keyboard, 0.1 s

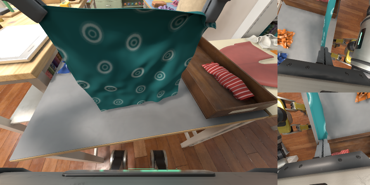R 122 52 211, -8 100 -2, -17 0 99, 2. L -137 35 166, 52 85 9, 17 0 -98, 2. Base. Head 0 53. Camera 351, 0 80 61, 100 0 0

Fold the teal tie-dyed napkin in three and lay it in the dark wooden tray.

R> z3 L> x2
